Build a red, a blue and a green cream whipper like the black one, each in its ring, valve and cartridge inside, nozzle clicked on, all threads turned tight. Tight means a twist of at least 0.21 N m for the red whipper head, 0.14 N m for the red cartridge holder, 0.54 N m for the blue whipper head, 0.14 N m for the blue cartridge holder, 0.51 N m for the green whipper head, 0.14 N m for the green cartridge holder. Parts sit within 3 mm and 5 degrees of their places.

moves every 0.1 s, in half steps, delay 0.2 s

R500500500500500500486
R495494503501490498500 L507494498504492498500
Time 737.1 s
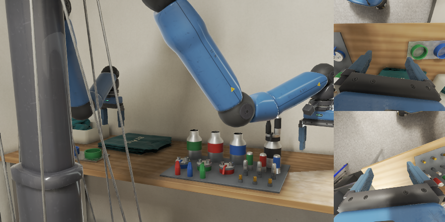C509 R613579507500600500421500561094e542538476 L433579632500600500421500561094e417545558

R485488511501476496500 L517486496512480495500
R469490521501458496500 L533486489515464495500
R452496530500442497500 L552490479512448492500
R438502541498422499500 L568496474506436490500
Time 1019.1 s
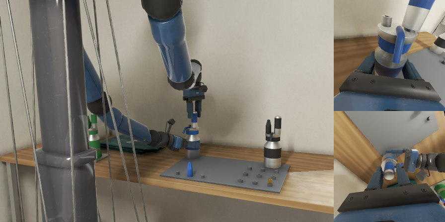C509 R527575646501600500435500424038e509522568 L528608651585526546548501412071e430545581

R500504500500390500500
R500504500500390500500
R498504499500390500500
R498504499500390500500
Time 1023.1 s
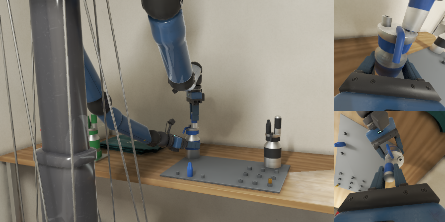C509 R527577646500600500502500600027e510522568 L528608651585526546548501412071e430545581

R500498497498618499500
R500498497498618499500
R500498497498620499500
R500498497498610499500
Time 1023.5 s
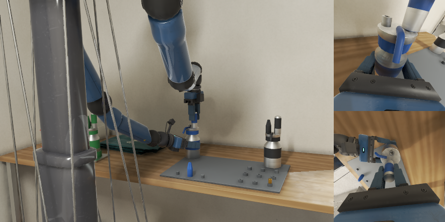C509 R527577646500600500579500561027e509522568 L528608651585526546548501412071e430545581

R500498497498568499500
R500498497498524499500
hold
hold
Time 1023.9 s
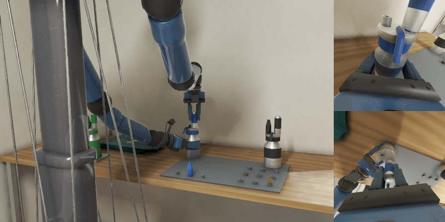C509 R527578646500600500600500502027e509522567 L528608651585526546548501412071e430545581

R500498497498500499511
hold
hold
hold
R500498500500492500500
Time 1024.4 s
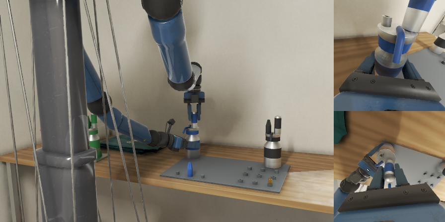C509 R527577645500600500600500501038e509522567 L528608651585526546548500412071e430545581

R499500502500450500500
R500500500500406500500
R500500500500386500500
R500500500500382500500
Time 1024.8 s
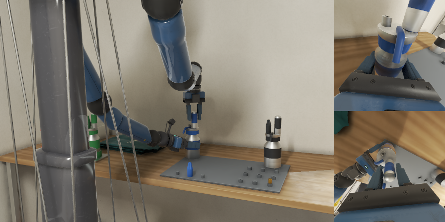C509 R527577646500600500593500537038e509522567 L528608651585526546548500412071e430545581

R500498500500382500500
R500498500500382500500
R500500500500382500500
R500500500500380500500
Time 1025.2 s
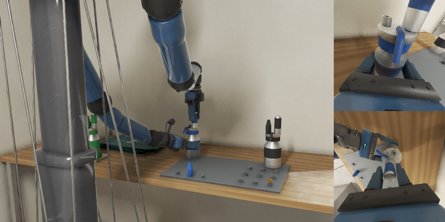C509 R527577646500600500518499598038e509522567 L528608651585526546548500412071e430545581

R500500500500382500500
R500500500500382500500
R500500500500382500500
R500498500500380500500
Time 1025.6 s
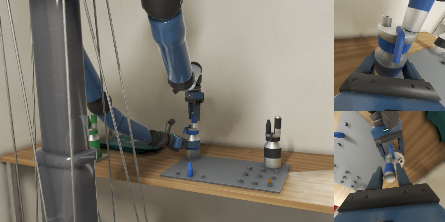C509 R527577646500600501443499582038e509522567 L528608651585526546548500412071e430545581

R498498499500382500500
R498498499500382500500
R500500500500382500500
R500500500500382500500
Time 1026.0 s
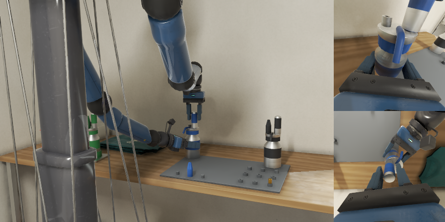C509 R527577646499600500400499507038e510522567 L528608651585526546548500412071e430545581

R500500500500382500500
R500498500501382498500
R500498500501382498500
R498500499500382500500
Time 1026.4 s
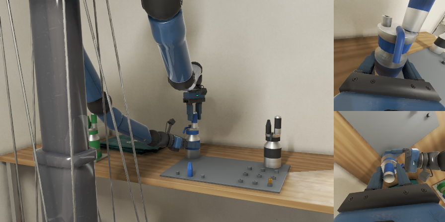C509 R527577646499600500432500426038e510522568 L528608651585526546548500412071e430545581

R498500499500382500500
R500500500500382500500
R500500500500382500500
R500498500500382500500
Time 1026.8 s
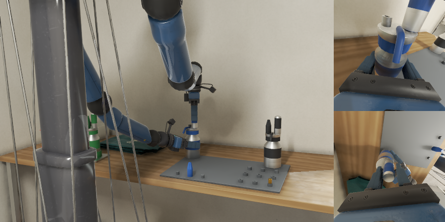C509 R527577646500600500515500401038e510522568 L528608651585526546548500412071e430545581

R500498500500382500500
R500500500500390500500
R500500500500430500500
hold
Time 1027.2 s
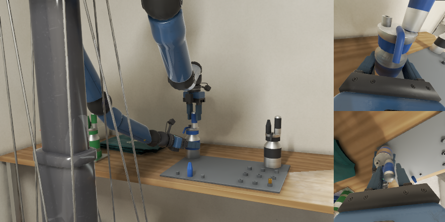C509 R527577646500600499589500454038e509522568 L528608651585526546548500412071e430545581

hold
hold
R498500499500500500478
hold
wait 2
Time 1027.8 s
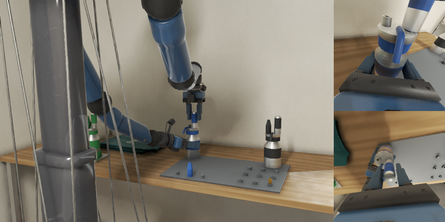C509 R527577646500600499591500458038e509522568 L528608651585526546548500412071e430545581

hold
hold
R500498500500526500500
R500500500503574500500
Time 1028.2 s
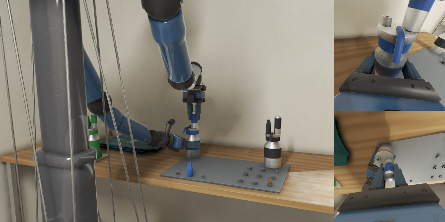C509 R527577646500600499591500458026e509522568 L528608651585526546548500412071e430545581

R500500500501608498500
R500498500501618498500
R501498498501618498500
R501498498501618498500
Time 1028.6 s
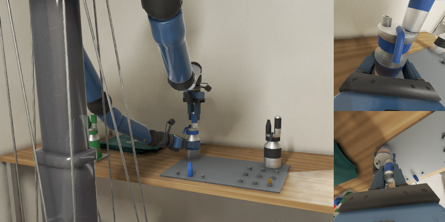C509 R527577646500600500552500414026e509522568 L528608651585526546548501412071e430545581

R501498498498620499500
R501498498498620499500
R501498498498618499500
R501498498498618499500
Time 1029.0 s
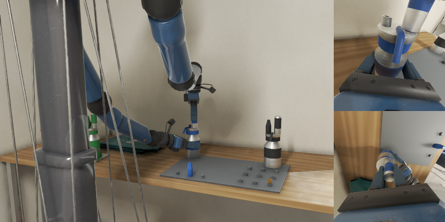C509 R527577646499600500455500411026e510522567 L528608651585526546548501412071e430545581

R500498497498618499500
R500498497498618499500
R500498497498620499500
R500498497498620499500
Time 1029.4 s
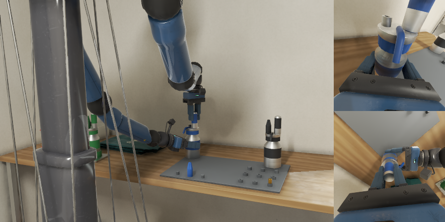C509 R527578646500600501402500479026e509522567 L528608651585526546548501412071e430545581

R500498497497618500500
R500498497497618500500
R498498496497618500500
R498498496497618500500
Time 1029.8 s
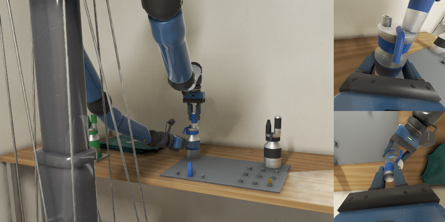C509 R527578646500600501416499555026e510522568 L528608651585526546548501412071e430545581

R498498496499620502500
R497498497499618502500
R497498497499618502500
R497498497499618502500
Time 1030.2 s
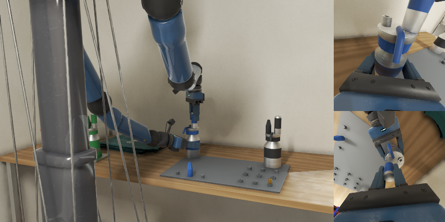C509 R527578646500600501491499600026e510522567 L528608651585526546548501412071e430545581

R496498499499618502500
R497498500500618500500
R497498500500618500500
R498498499502620501500
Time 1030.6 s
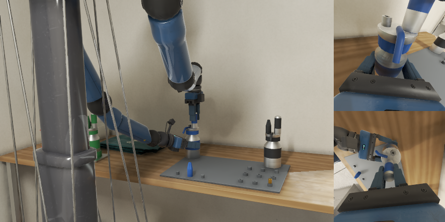C509 R527578646500600500572500570026e509522568 L528608651585526546548500412071e430545581

R498498499502592501500
R500498500500544500500
R500498500500512500500
hold
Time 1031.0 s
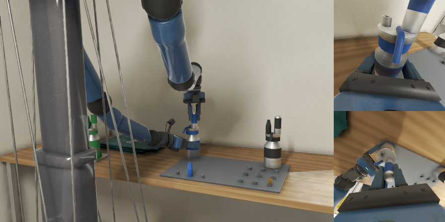C509 R527578645500600500600500503026e509522568 L527608651585526546548501412071e430545581

hold
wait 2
R498496499
hold
hold
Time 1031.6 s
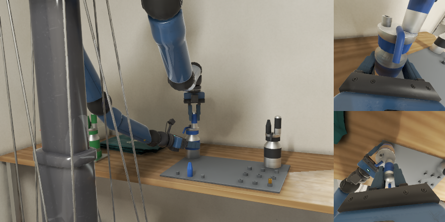C509 R527578645500600500600500501026e509522567 L528608651585526546548501412071e430545581

R500496500500500500512
hold
hold
hold
hold
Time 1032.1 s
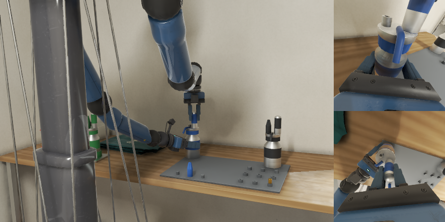C509 R527578645500600500600500501026e509522568 L528608651585526546548501412071e430545581

hold
R498500499500476500500
R498500499500432500500
R498500499500404500500
